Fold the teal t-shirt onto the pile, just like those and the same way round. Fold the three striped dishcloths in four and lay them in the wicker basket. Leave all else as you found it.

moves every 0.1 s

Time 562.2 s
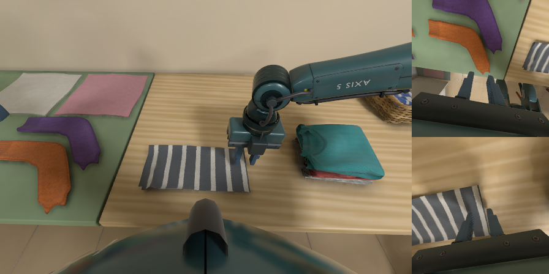C547 R522599321493600500600507499028e595520302 L406554316500600500599500489028e366523257 E500548

R501511500
hold
R500502500
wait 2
R500501500
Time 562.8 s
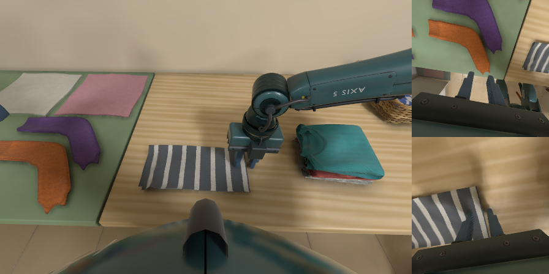C547 R522602321493600500600507499028e594522302 L406554316500600500599500489028e366523257 E500548

R500504500
R500506500
R500506500
R500505500
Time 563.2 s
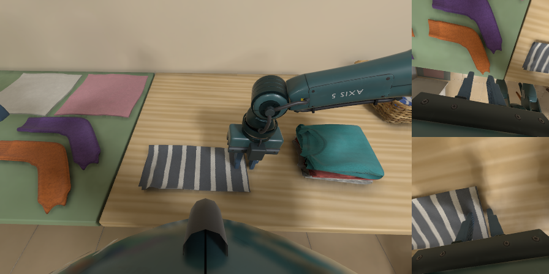C547 R522603322493600501600507499028e594522302 L406554316500600500599500489028e366523258 E500548

hold
R500503500
hold
R500502500
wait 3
R500502500500500501495
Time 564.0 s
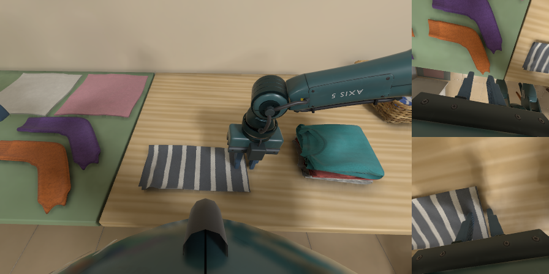C547 R522603321493600500600507499028e594522302 L406554316500600500599500489028e366523257 E500548

R498502500
R497502500500500500494
R496502500
R497502500500500500493
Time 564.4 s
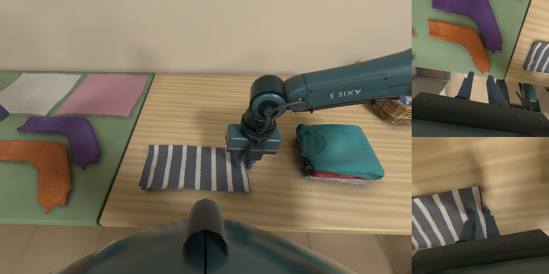C547 R522603321493600500600507498015e594522303 L406554316500600500599500489028e366523257 E500548

R497502500 L500500500
R497502500500500500496
R497502500
R497503500500500500497
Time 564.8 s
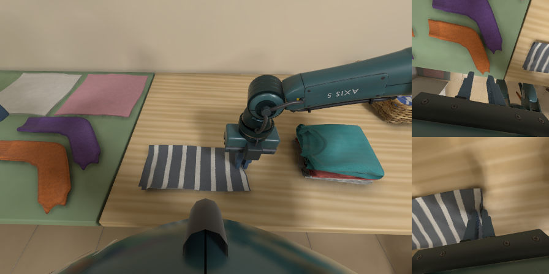C547 R520603322493600501600507498004e593522303 L406554316500600500599500489028e366523257 E500548

R497502500
R498502500
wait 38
R500503500
hold
hold
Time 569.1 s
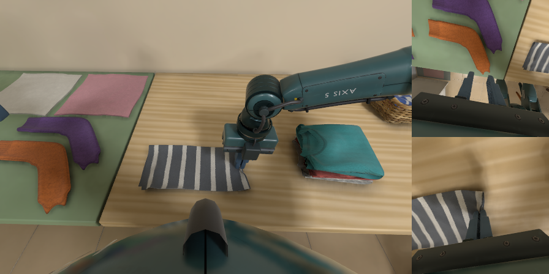C547 R520603322493600501600507498002e592522304 L406554316500600500599500489028e366523257 E500548

R500502500
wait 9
R500503500
hold
hold
hold
R500498500499500500504
R500496500499499500510
R502495500
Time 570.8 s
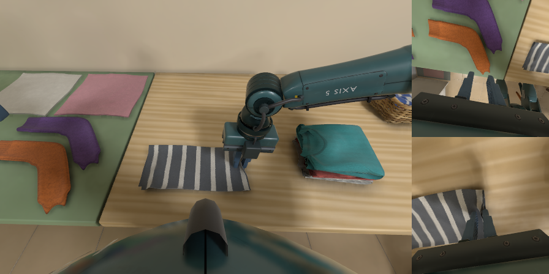C547 R520602322493600500600507499012e592522303 L406554316500600500599500489028e366523257 E500548

R504496499500500502511
R505497500
R505498500500500502511
R504498500500500502500
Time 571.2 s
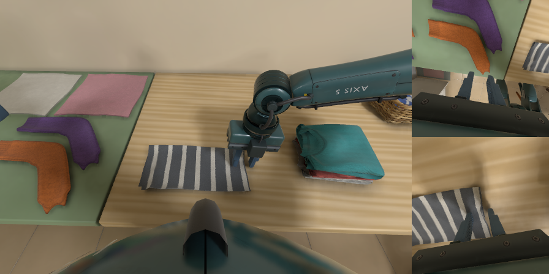C547 R522601321490600500600510499032e595522301 L406554316500600500599500489028e366523257 E500548

R503498500500500502500
hold
hold
hold
R499502500
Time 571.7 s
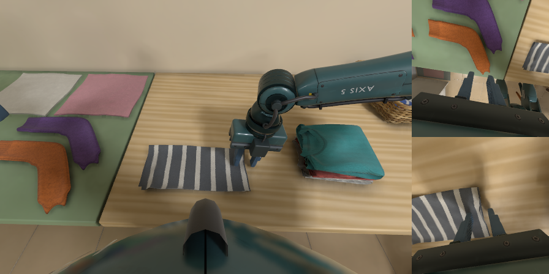C547 R522600321489599500599511499032e597522300 L406554316500600500599500489028e366523257 E500548

R498503500
R497504500
R497504500
hold
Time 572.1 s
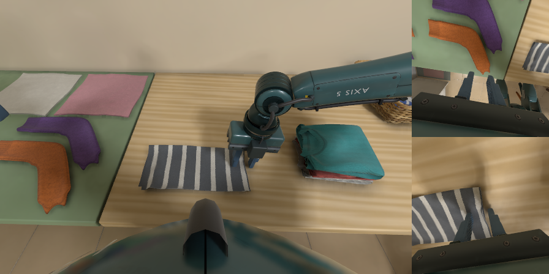C547 R521602321489599500599511499032e596523301 L406554316500600500599500489028e366523257 E500548

hold
hold
R500501500
R500503500
R500506500
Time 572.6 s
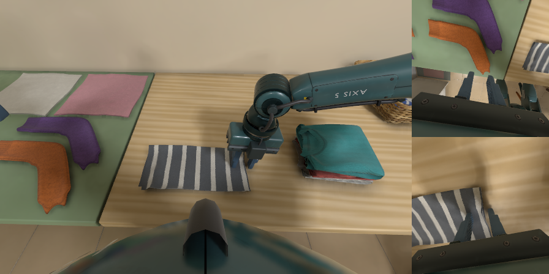C547 R521603321489599500599511499032e596523301 L406554316500600500599500489028e366523257 E500548

R500506500
R500506500
R500505500
R500504500
R500503500
